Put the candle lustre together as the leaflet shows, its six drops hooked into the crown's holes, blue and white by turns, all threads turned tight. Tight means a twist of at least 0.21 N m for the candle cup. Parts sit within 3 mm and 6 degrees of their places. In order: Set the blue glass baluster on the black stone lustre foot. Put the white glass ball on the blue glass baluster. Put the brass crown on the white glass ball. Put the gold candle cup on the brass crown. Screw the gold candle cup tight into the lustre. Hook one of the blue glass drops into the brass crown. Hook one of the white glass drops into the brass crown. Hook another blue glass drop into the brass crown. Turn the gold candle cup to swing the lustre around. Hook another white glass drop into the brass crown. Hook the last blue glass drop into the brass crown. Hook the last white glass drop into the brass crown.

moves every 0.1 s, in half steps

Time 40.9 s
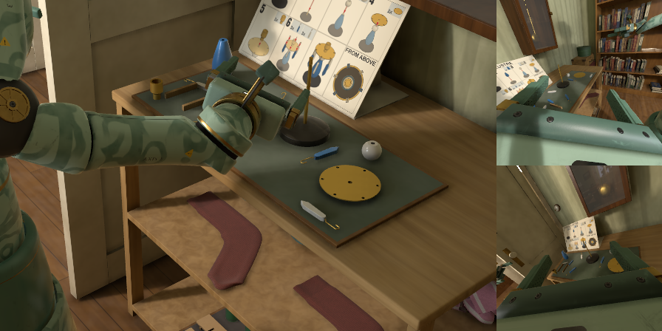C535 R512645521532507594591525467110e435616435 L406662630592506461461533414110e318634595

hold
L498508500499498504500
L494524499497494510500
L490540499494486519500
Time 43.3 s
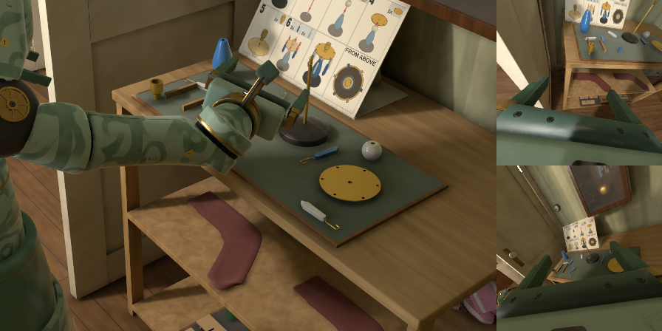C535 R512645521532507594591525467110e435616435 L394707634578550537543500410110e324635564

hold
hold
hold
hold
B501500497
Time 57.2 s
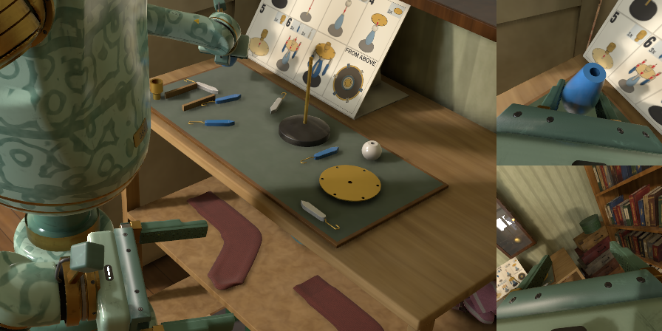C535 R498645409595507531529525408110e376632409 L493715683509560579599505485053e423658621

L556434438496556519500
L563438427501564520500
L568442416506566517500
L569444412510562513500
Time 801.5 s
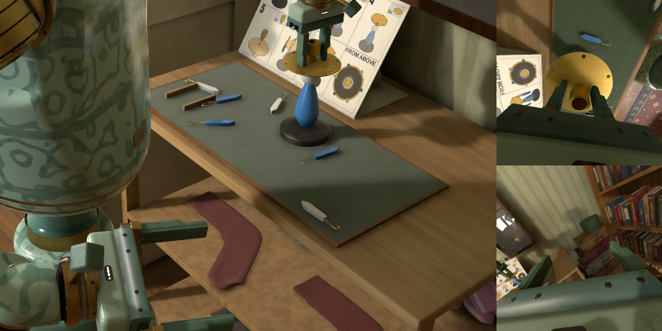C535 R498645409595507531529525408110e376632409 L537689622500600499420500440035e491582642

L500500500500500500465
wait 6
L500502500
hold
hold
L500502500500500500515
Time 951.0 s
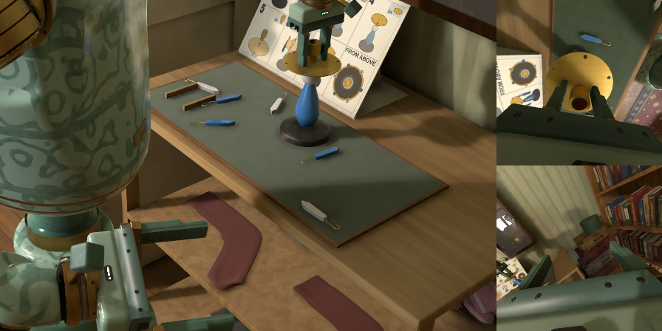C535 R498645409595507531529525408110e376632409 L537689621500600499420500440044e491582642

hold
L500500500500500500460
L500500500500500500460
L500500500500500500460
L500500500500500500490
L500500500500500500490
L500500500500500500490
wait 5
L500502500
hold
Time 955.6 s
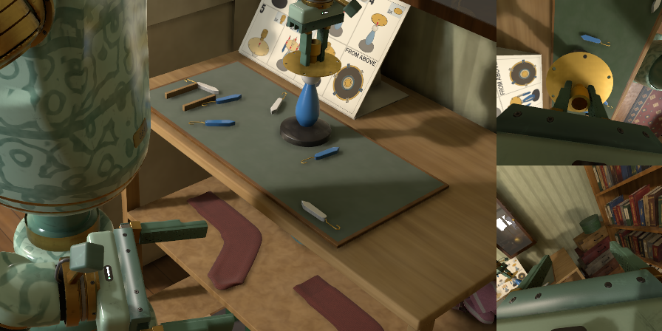C535 R498645409595507531529525408110e376632409 L537689621501600499420500440029e491582642

hold
hold
hold
L498500500500500500460
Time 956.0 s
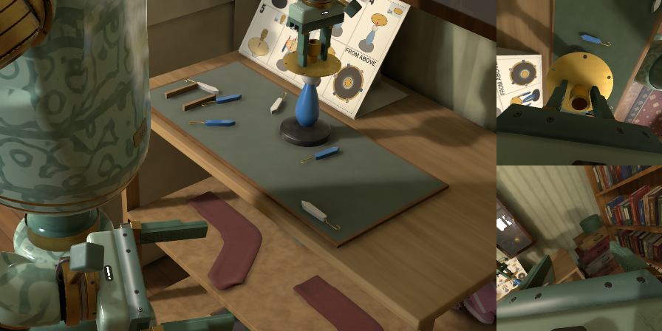C535 R498645409595507531529525408110e376632409 L537689621500600499420500440044e491582642

L500500500500500500460
L500500500500500500461
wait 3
L500502500
hold
hold
L500502500500500500515
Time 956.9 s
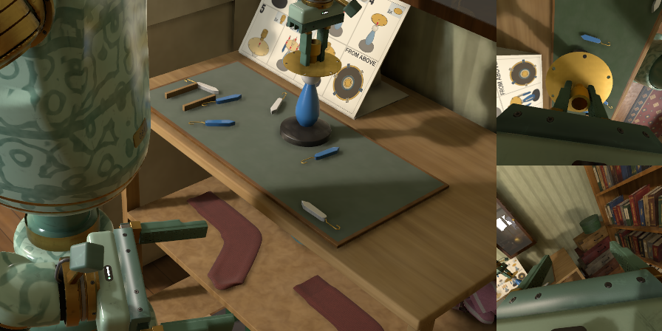C535 R498645409595507531529525408110e376632409 L537689621500600499420500440029e491582642

hold
L500500500
hold
L500500500500500500460
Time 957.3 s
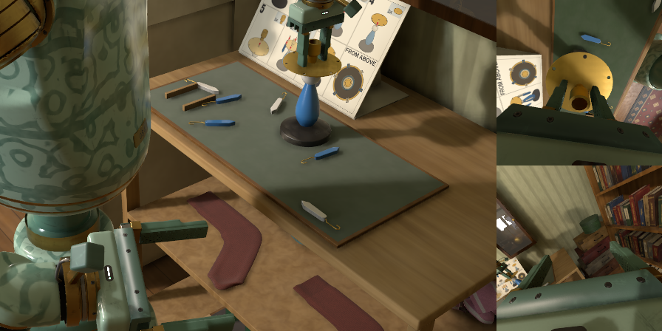C535 R498645409595507531529525408110e376632409 L537689621500600499420500440044e491582642

L500500500500500500460
L498500500500500500470
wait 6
L500502500
hold
hold
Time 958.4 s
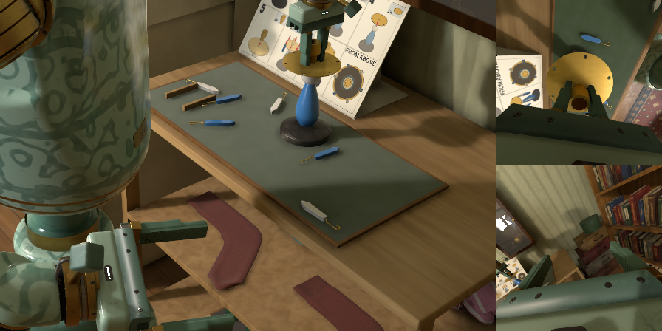C535 R498645409595507531529525408110e376632409 L537689621500600499420500440029e491582642

hold
L498502500500500500515
hold
L500500500
L500500502
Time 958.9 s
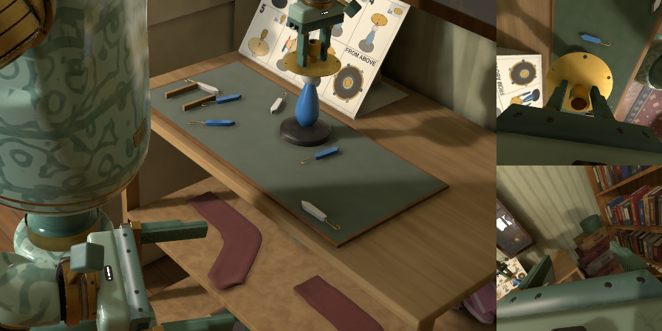C535 R498645409595507531529525408110e376632409 L537689621500600499420500440044e491582642

L500500502500500500460
L500500500500500500460
L500500500500500500464
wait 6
L500502500
hold
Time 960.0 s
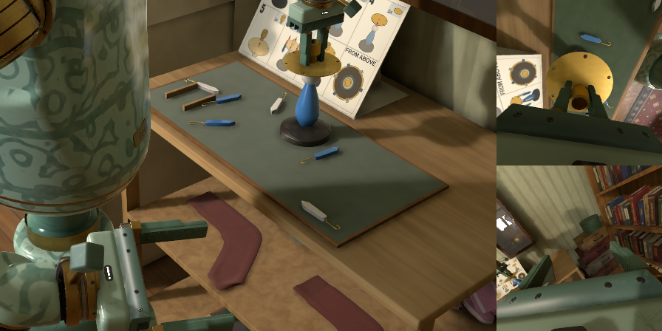C535 R498645409595507531529525408110e376632409 L537689621500600499420500440029e491582642

hold
L500502500500500500515
L500500500
hold
hold
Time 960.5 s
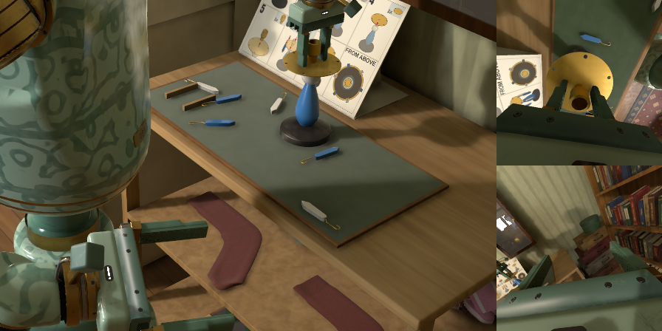C535 R498645409595507531529525408110e376632409 L537689621500600499420500440044e491582642

L500500500500500500460
L500500500500500500460
L500500500500500500471
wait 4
L500502500
hold
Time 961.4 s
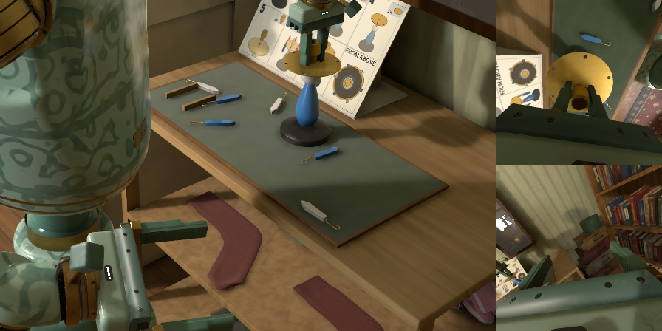C535 R498645409595507531529525408110e376632409 L537689621500600499420500440029e491582642

hold
L500502500500500500515
hold
L500500500
hold
L498500500500500500460
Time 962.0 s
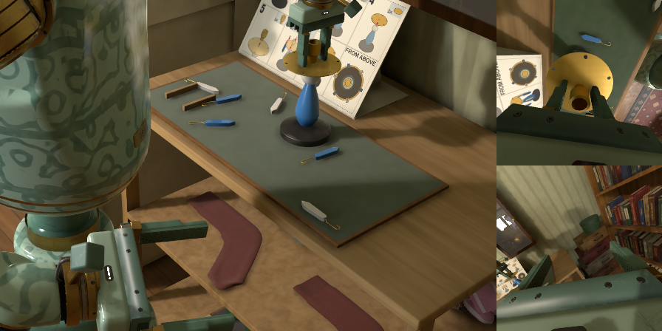C535 R498645409595507531529525408110e376632409 L537689621500600499420500440044e492582642

L498500500500500500460
L500500500500500500460
L500500500500500500490
L500500500500500500490
L500500500500500500490
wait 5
L500502500
hold
hold
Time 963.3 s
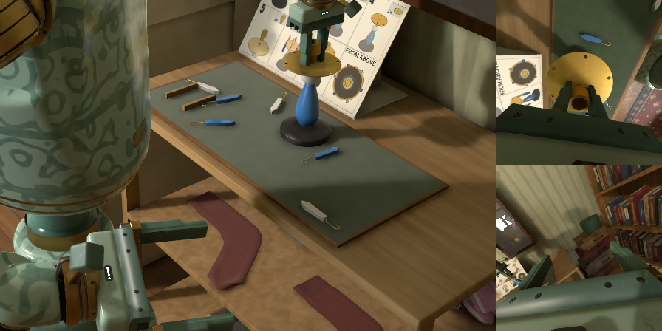C535 R498645409595507531529525408110e376632409 L537689621500600499420500440029e492582642

L500502500500500500515
hold
L498500500
hold
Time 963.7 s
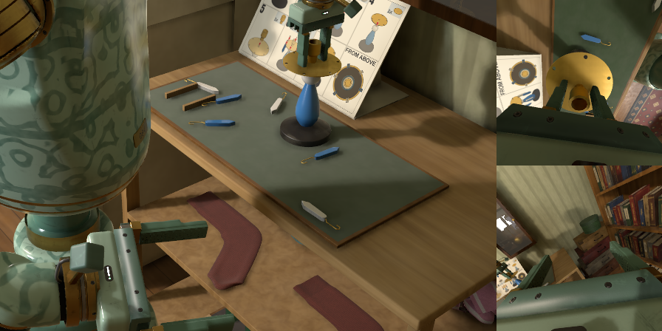C535 R498645409595507531529525408110e376632409 L537689621500600499420500440044e492581642

hold
hold
L500500500500500500460
L500500502500500500460
L500500502500500500464
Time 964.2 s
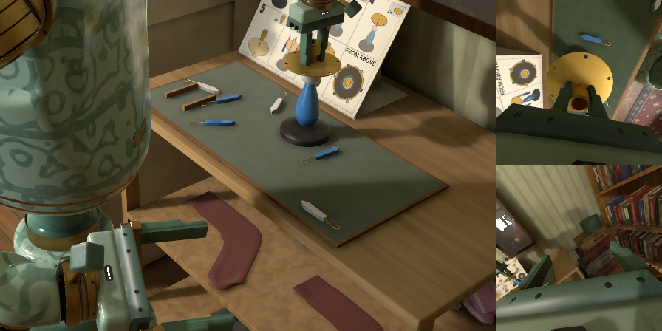C535 R498645409595507531529525408110e376632409 L537689621500600499420500440029e492581642

hold
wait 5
L500502500500500500515
L500500500
hold
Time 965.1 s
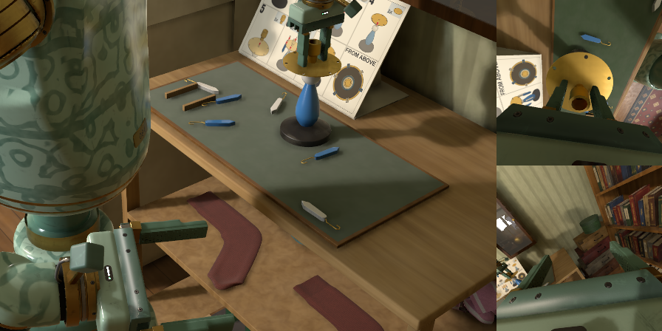C535 R498645409595507531529525408110e376632409 L537689621500600499420500440044e492581642

L500500500
L498500500500500500460
L498500500500500500460
L500500500500500500468
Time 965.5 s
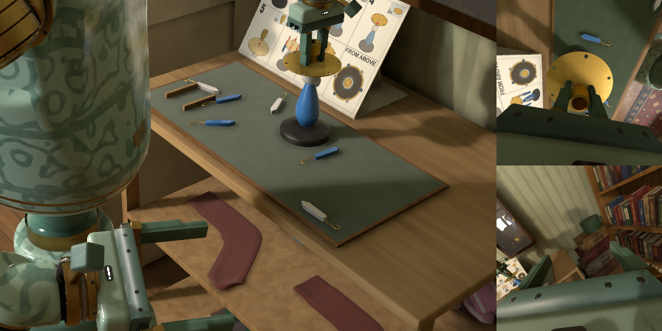C535 R498645409595507531529525408110e376632409 L537689622500600499420500440029e491581642

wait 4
L500502500
hold
hold
L500502500498500500515
hold
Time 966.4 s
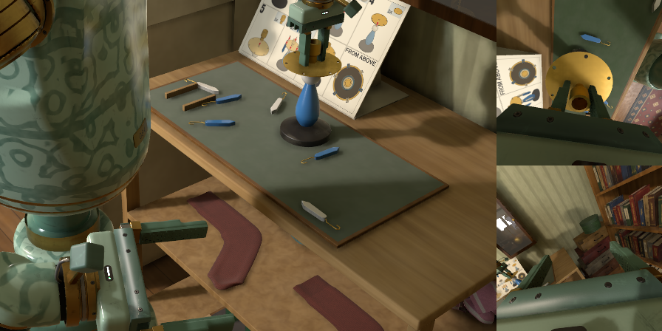C535 R498645409595507531529525408110e376632409 L537689621500600499420499440043e491582642

hold
hold
L500500500500500500460
L500500500500500500460
L500502500500500500464
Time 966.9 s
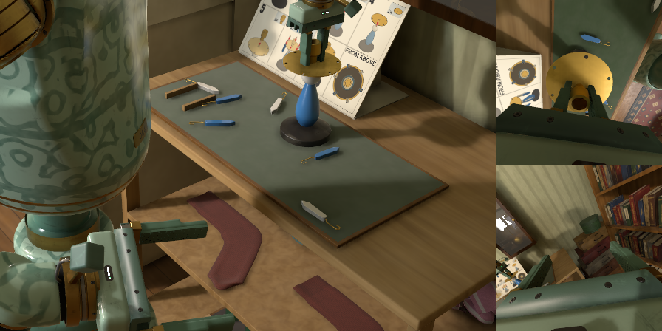C535 R498645409595507531529525408110e376632409 L537689621500600499420499440029e491582642

hold
hold
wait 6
L500502500500500500515
hold
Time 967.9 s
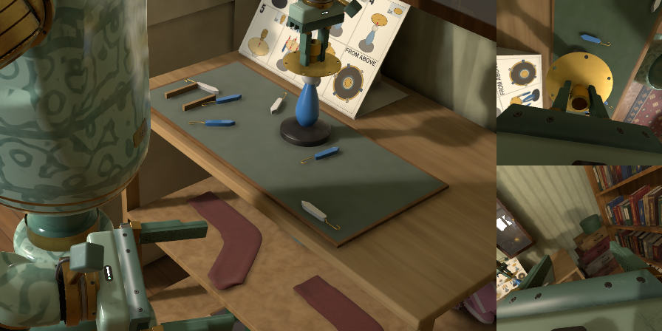C535 R498645409595507531529525408110e376632409 L537689621500600499420499440043e491582642

hold
hold
L498500500500500500460
L498500502500500500460
L500500500500500500460
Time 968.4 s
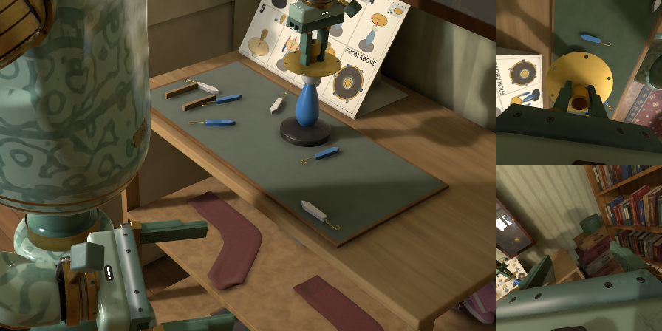C535 R498645409595507531529525408110e376632409 L537689621500600499420499440029e491582642

L500500500500500500490
L500500500500500500490
L500500500500500500490
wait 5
L500502500
hold
hold
L500502500500500500515
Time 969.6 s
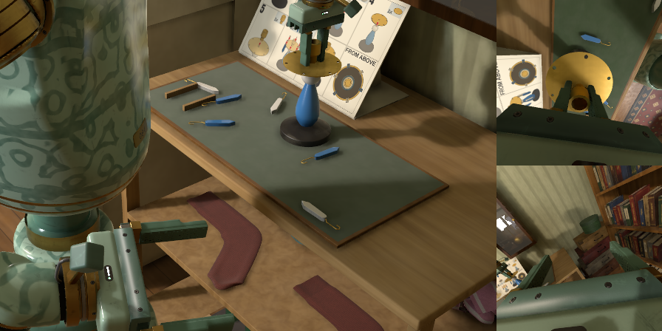C535 R498645409595507531529525408110e376632409 L537689621500600499420500440029e492582642

hold
hold
hold
L498500500500500500460
L498500500500500500460
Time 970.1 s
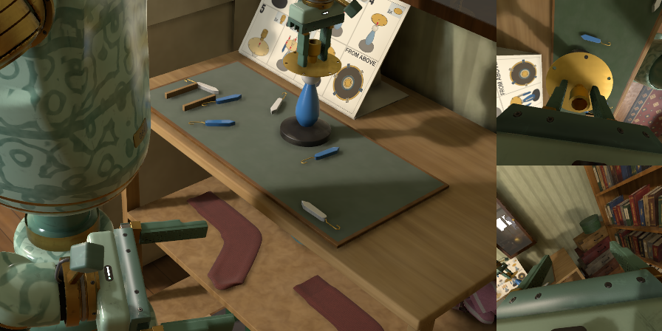C535 R498645409595507531529525408110e376632409 L537689621500600499420500440036e492581642

L500500500500500500464
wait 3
L500502500
hold
hold
L500502500500500500515
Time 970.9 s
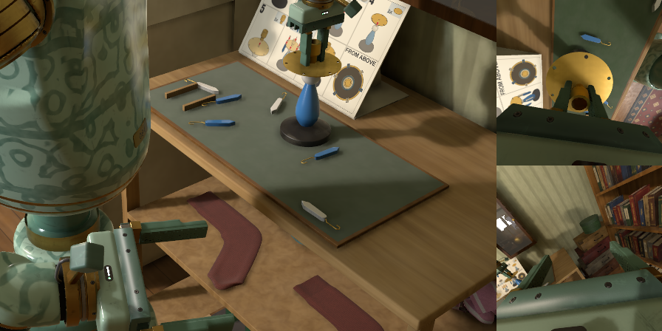C535 R498645409595507531529525408110e376632409 L537689621500600499420500440032e492581642

hold
hold
L498500500
L498500500498500500460
L500500500498500500460
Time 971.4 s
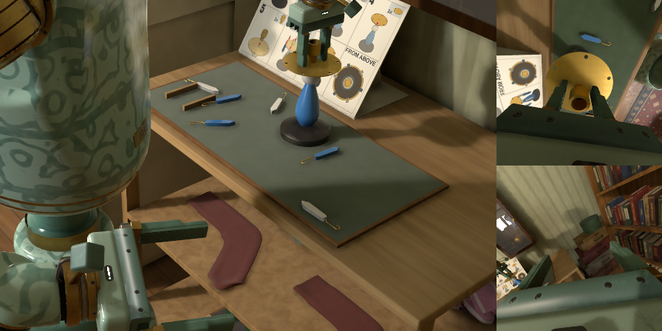C535 R498645409595507531529525408110e376632409 L537689621500600499420499440036e491581642

L500500500500500500464
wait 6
L500502500
hold
hold
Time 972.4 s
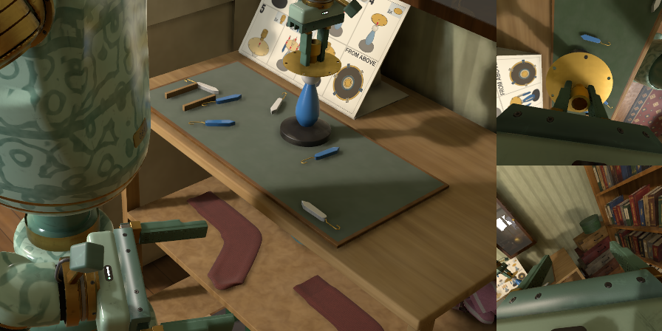C535 R498645409595507531529525408110e376632409 L537689621500600499420499440029e492582642

L500502500500500500515
hold
hold
hold
L500500502500500500460
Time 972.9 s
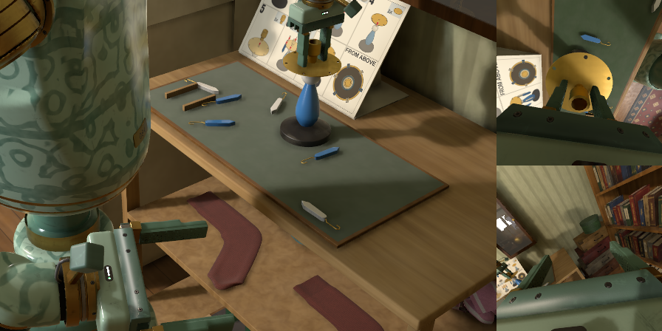C535 R498645409595507531529525408110e376632409 L537689621500600499420500440044e492582642

L500500502500500500460
L498500500500500500468
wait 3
L500502500
hold
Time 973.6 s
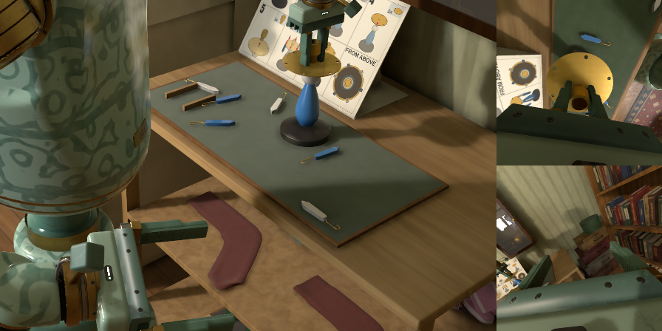C535 R498645409595507531529525408110e376632409 L537689621500600499420500440029e492581642

hold
hold
L500502500500500500515
hold
hold
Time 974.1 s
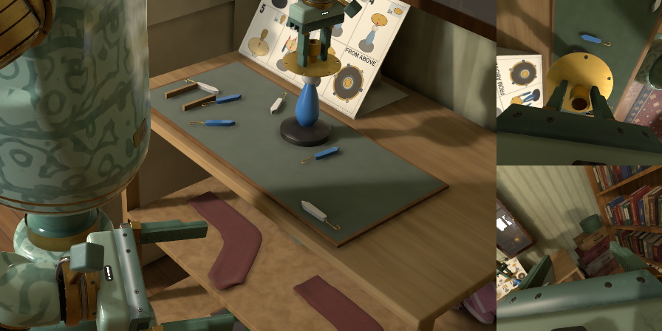C535 R498645409595507531529525408110e376632409 L537689621500600499420500440044e492581642

hold
L498500500500500500460
L498500500500500500460
L500500500500500500460
L500502500500500500490
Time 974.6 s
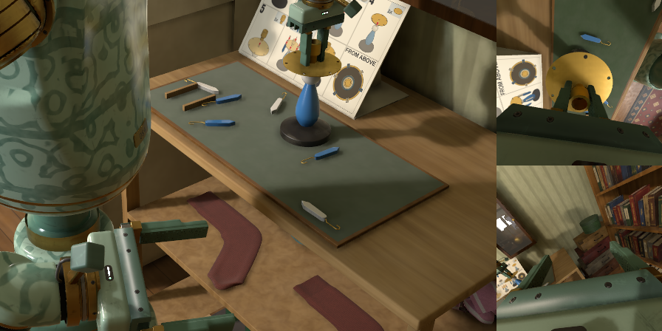C535 R498645409595507531529525408110e376632409 L537689621500600499420500440029e492581642

L500502500500500500490
L500502500500500500490
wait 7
L500502500500500500515
hold
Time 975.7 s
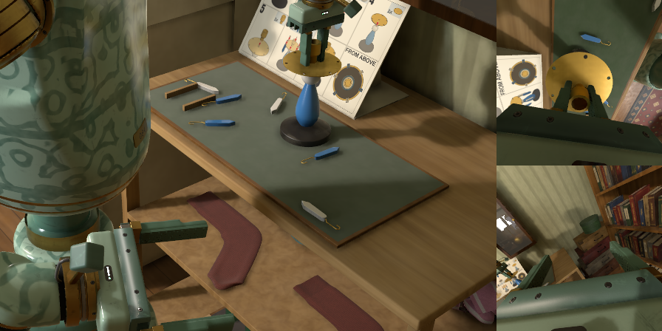C535 R498645409595507531529525408110e376632409 L537689621500600499420500440037e492581642

hold
hold
L498500500498500500460
L500500500498500500460
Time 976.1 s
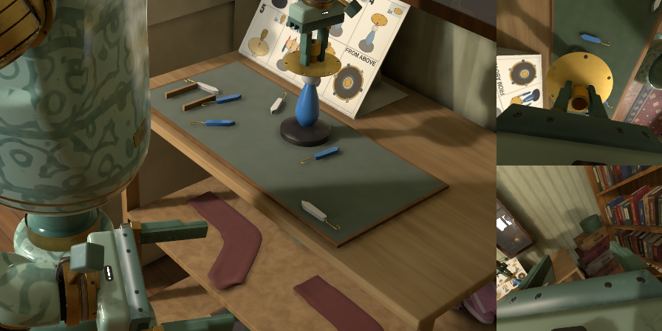C535 R498645409595507531529525408110e376632409 L537689621500600499420499440029e492581642

L500502500500500498471
hold
hold
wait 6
L500502500500500500515
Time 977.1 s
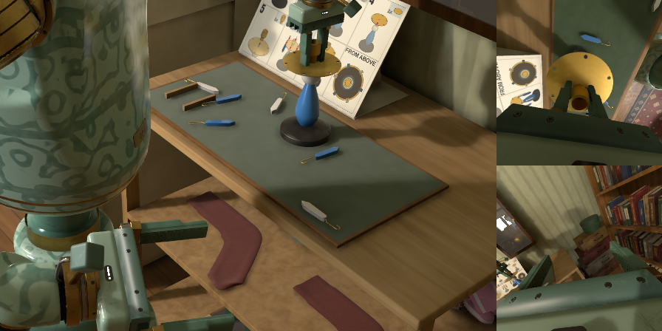C535 R498645409595507531529525408110e376632409 L537689621500600499420500440029e491581642

hold
hold
hold
L500500500500500500460
L500500500500500500460
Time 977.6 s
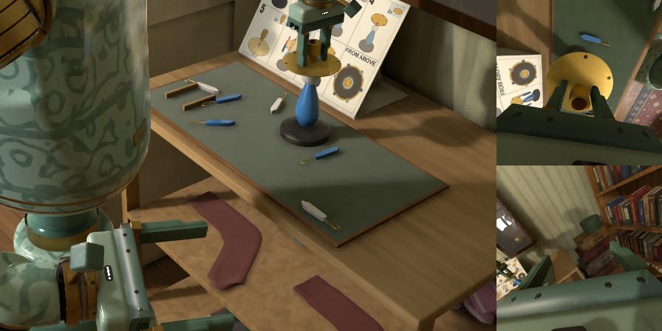C535 R498645409595507531529525408110e376632409 L537689621500600499420500440044e492581642

L500500500500500500460
L500500500500500500490
L500500500500500500490
L500500500500500500490
hold
hold
L500502500
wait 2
L500502500500500500515
hold
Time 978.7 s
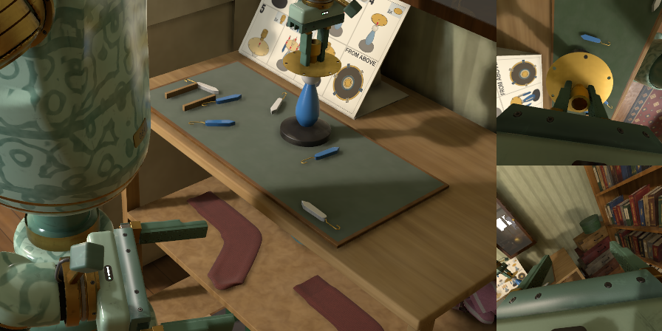C535 R498645409595507531529525408110e376632409 L537689621500600499420500440034e492581642

hold
hold
L498500500500498500460
L498500500500498500460
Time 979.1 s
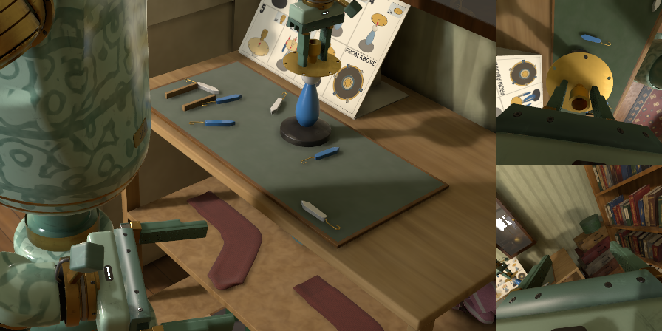C535 R498645409595507531529525408110e376632409 L537689621500600499420500440030e492581642

L500502500498500500471
hold
hold
L500502500500500500500
hold
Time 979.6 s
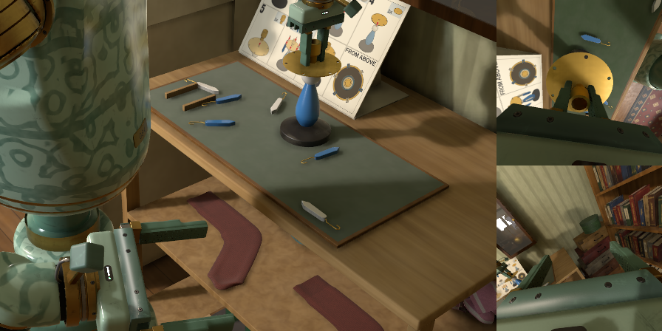C535 R498645409595507531529525408110e376632409 L537689621500600499420500440029e492581642

hold
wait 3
L500502500500500500515
hold
L498500500
